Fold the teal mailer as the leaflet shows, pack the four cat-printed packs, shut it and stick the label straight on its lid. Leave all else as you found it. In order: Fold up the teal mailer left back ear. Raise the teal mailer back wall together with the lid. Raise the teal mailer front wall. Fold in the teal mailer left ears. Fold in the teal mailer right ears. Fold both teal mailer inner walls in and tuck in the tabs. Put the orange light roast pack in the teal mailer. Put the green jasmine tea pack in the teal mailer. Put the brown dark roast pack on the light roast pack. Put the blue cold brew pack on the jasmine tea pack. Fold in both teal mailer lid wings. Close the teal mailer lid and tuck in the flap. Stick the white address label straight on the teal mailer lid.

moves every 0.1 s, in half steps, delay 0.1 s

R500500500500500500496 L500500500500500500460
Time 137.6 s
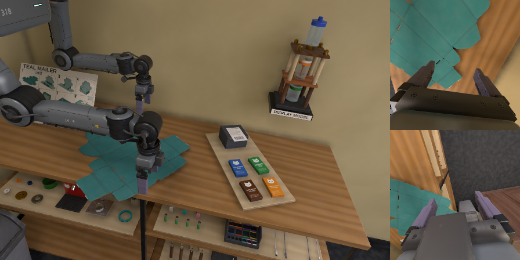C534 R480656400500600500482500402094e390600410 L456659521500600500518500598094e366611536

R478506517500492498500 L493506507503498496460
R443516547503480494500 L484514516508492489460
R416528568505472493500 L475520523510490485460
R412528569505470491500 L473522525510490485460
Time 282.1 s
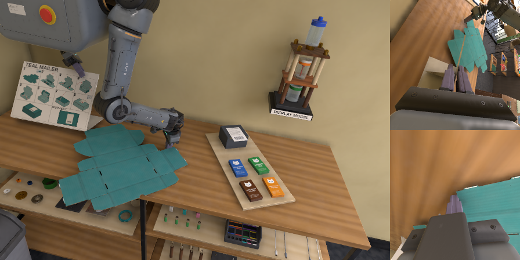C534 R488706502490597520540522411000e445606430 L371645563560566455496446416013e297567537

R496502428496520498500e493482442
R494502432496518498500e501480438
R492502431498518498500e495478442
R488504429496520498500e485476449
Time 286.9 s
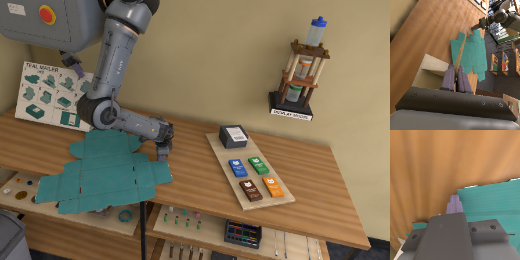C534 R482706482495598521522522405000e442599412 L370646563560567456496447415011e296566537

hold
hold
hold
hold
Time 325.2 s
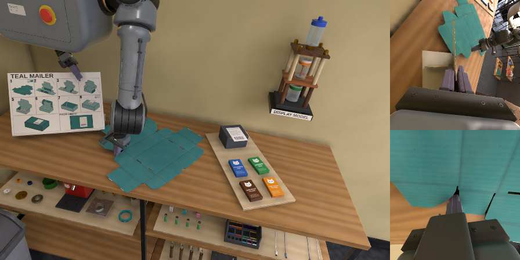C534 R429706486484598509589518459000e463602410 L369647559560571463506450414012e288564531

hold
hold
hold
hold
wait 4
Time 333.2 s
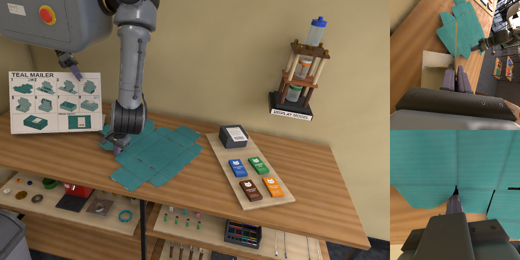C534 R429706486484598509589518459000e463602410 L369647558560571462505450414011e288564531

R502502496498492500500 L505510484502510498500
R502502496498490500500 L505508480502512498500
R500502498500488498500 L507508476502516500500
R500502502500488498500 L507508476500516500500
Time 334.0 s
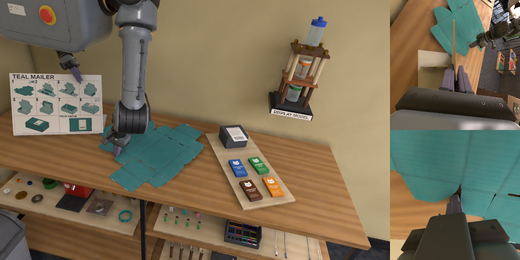C534 R428706486483598505594517471000e465603412 L372647553556573460498453412013e289565531

R493502510502492500500 L508504468494518498500
R493502512502492500500 L506504468492518496500
R493502512504494502500
L503504478
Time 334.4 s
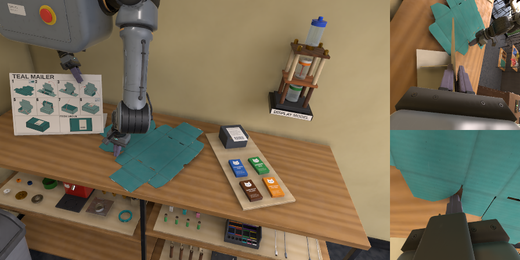C534 R429706486484599503596516477000e466603414 L373647551553574459495454411014e289565531

hold
hold
hold
hold
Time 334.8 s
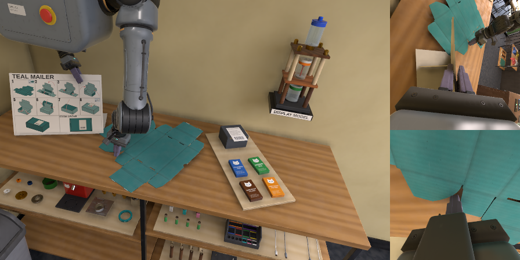C534 R429706486484599503596516478000e467603414 L373647550553574459495454411014e289565531

hold
hold
hold
hold
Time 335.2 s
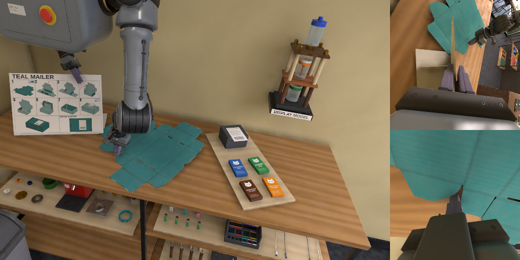C534 R429706486484599503596516478000e467603414 L373648550553574458495454411014e289565531

hold
hold
hold
hold
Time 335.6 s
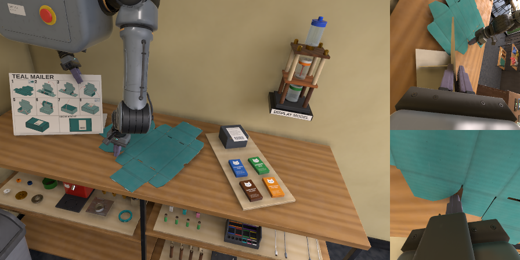C534 R429706486484599503596516478000e467603414 L373648550552574458495454411014e289565531

hold
L503502484492512494500
hold
hold
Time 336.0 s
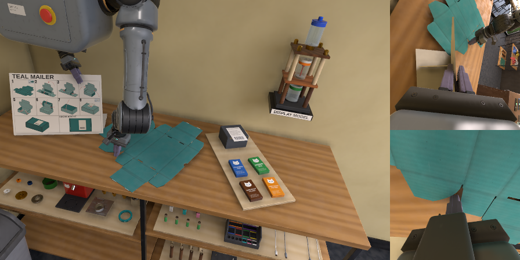C534 R429706486484599503596516478000e467603414 L373648550552574458495454411014e289565531

hold
hold
L501500486
hold
hold
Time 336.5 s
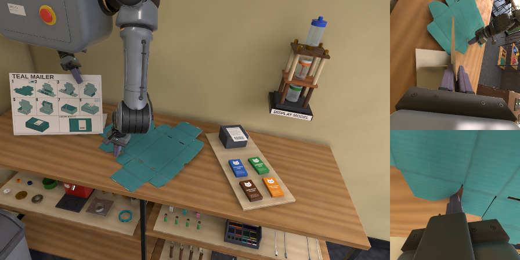C534 R429706486484599503596516478000e467603414 L373648550552574458494454411014e290565531

hold
L503500486
hold
hold
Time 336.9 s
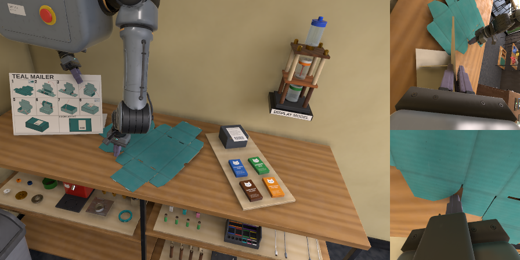C534 R429706486484599503596516478000e467603414 L373648550552574458494454411014e290565531

hold
hold
hold
hold
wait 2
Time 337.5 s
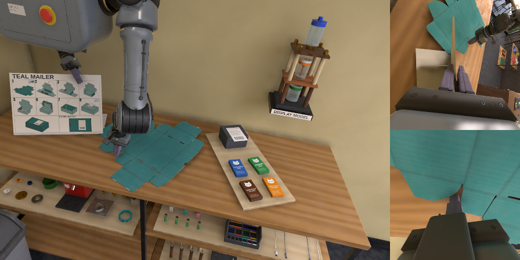C534 R429706486484599503596516478000e467603414 L373648550552575458494454411013e290565531

hold
hold
hold
hold
hold
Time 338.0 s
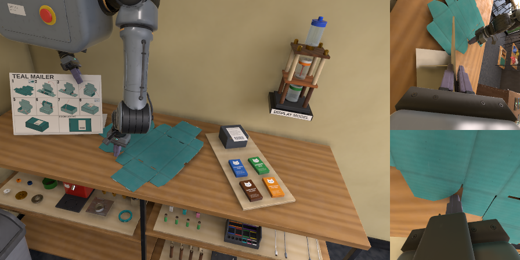C534 R429706486484599503596516478000e467603414 L373648550552574458494454412013e290565531

hold
hold
hold
hold
hold
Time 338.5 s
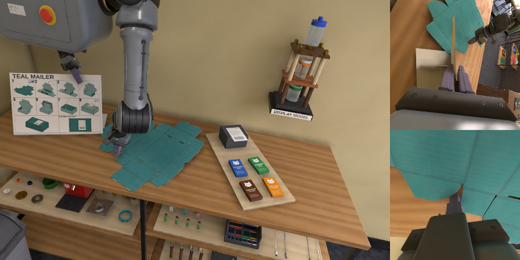C534 R429706486484599503596516478000e467603414 L373648550552574458494454412013e290565531

hold
hold
hold
hold
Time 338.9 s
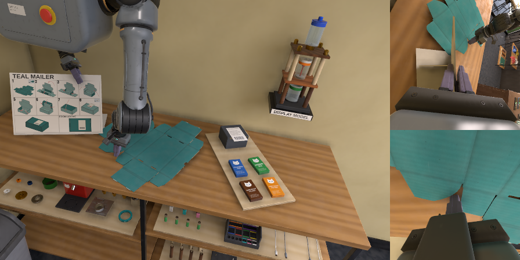C534 R429706486484599503596516478000e467603414 L373648550551574458494454412013e290565531

hold
hold
hold
hold
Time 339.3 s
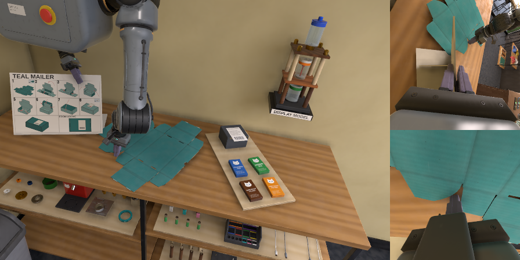C534 R429706486484599503596516478000e467603414 L373648549552574458494454412013e290565531

hold
hold
hold
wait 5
L503500488492510492500
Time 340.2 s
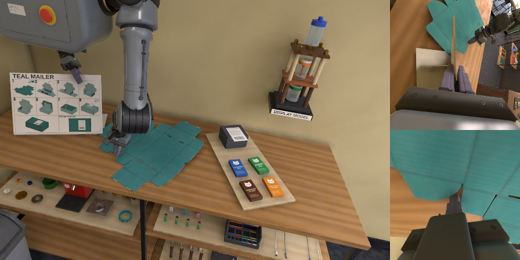C534 R429706486484599503596516478000e467603414 L373648549552574457494453412013e290565531

hold
hold
hold
hold
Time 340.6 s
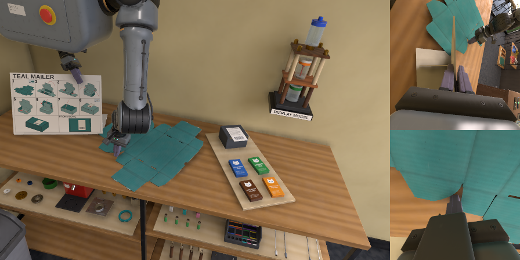C534 R429706486484599503596516478000e467603414 L373648549551574457494453412013e290565532

L501498488
hold
hold
hold
hold
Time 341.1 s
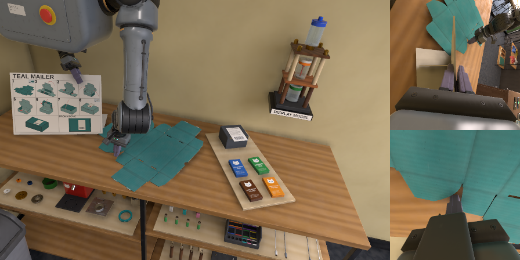C534 R429706486484599503596516478000e467603414 L373648549551574457494453412013e290565532

hold
hold
hold
hold
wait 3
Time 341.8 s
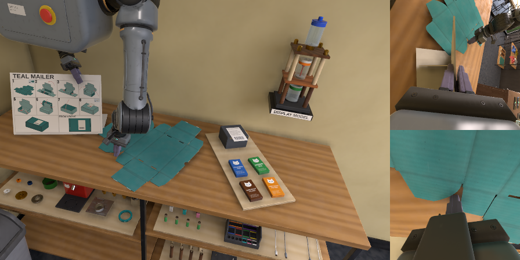C534 R429706486484599503596516478000e467603414 L373648549552574457494453412013e290565532

hold
hold
hold
hold
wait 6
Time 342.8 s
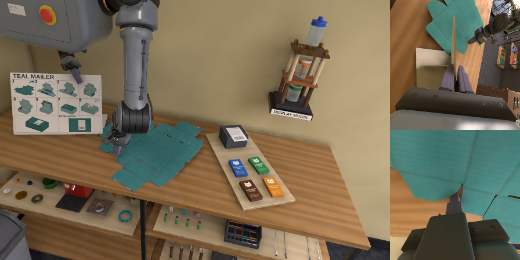C534 R429706486484599503596516478000e467603414 L373648549551574457494453412013e290565532

hold
hold
hold
hold
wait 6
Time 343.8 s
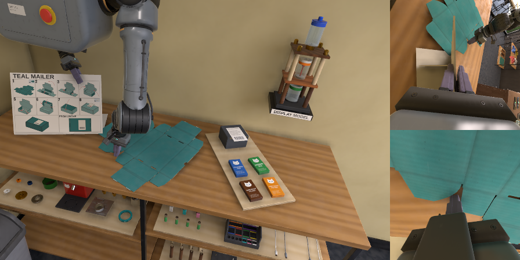C534 R429706486484599503596517478000e467603414 L373648550552574457494453412013e290565532

hold
hold
hold
hold
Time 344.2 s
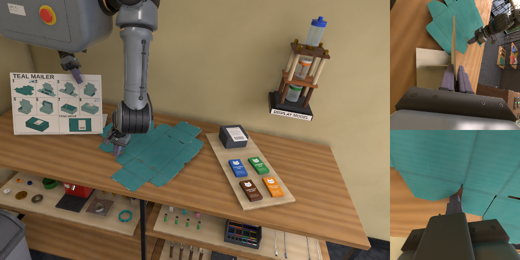C534 R429706486484599503596517478000e467603414 L373648550552574457494453412013e290565532

hold
hold
hold
hold
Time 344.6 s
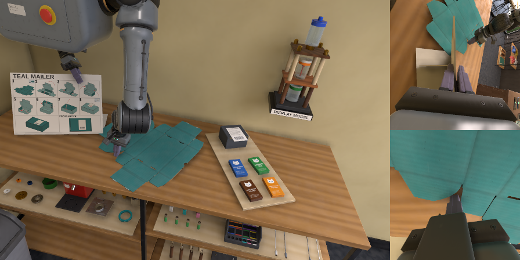C534 R429706486484599503596517478000e466603414 L373648550552574457494453412013e290565532

hold
L501500486
hold
hold
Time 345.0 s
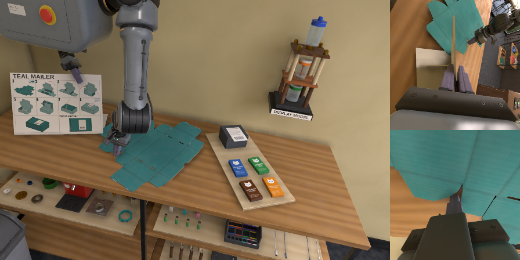C534 R429706486484599503596517478000e466603414 L373648550552574457494453412013e290565532

hold
hold
hold
hold
hold
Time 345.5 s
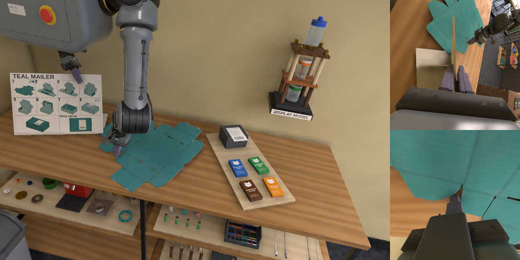C534 R428706486484599503596517478000e466603414 L373648550552574457494454412013e290565532

hold
hold
hold
hold
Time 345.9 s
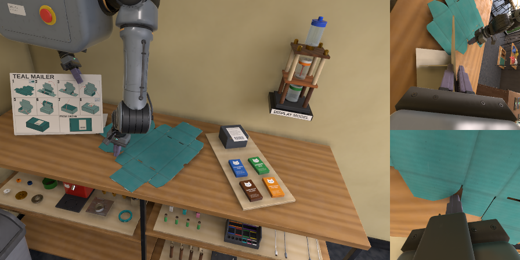C534 R428706486484599503596517478000e466603414 L373648550552574458494454412013e290565531

hold
hold
hold
hold
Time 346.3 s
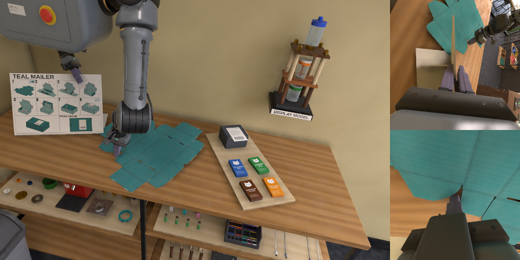C534 R428706486484599503596517478000e466603414 L373648550552574458494454412013e290565531

hold
hold
hold
hold
hold
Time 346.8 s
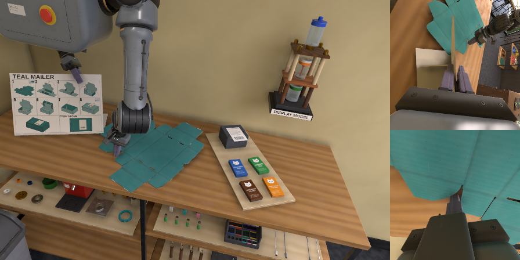C534 R428706486484599503596517478000e466603414 L373648550552574458494454412013e290565531

hold
hold
hold
hold
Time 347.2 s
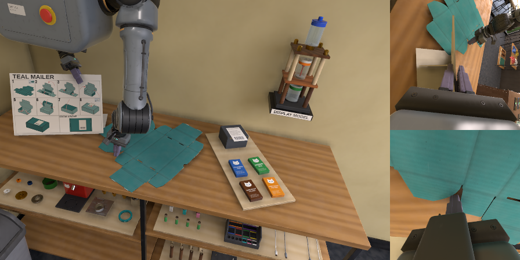C534 R428706486484599503596517478000e466603414 L373648549552574458494454412013e290565531

hold
hold
hold
hold
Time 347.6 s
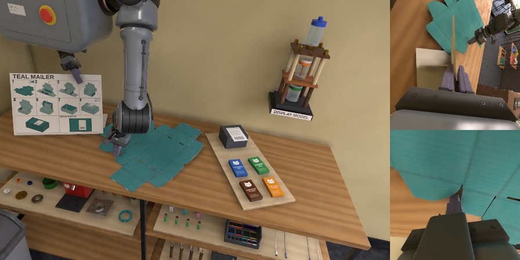C534 R428706486484599503596517478000e466603414 L373648549552574457494453412013e290565531

hold
hold
hold
hold
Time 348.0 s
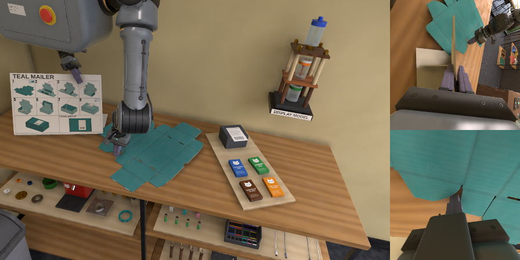C534 R428706486484599503596517478000e466603414 L373648549552574457494453412013e290565531

hold
hold
hold
hold
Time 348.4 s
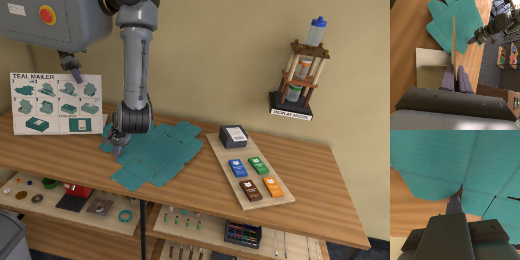C534 R428706486484599503596517478000e466603414 L373648549552574457494453412013e290565532

hold
hold
hold
hold
hold
